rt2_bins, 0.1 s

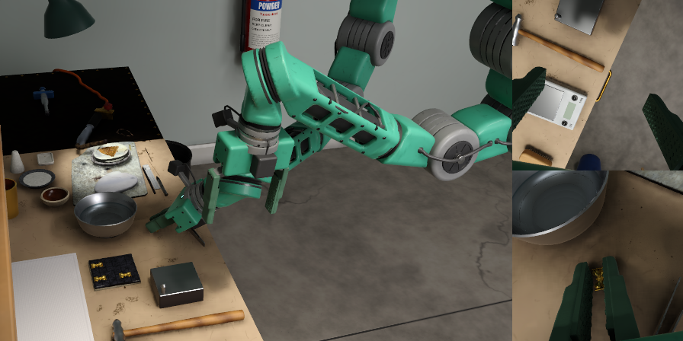R 569 -38 6, 64 -45 -63, -57 -82 0, 13. L 480 248 219, 10 -10 -99, -99 -13 -9, 104. Base. Camera 807 1116 839, -32 -80 -51, -94 34 6

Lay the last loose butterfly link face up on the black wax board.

0 127 128 134 128 128 128 254 128 128 128 128 128 128 0 128 128 128
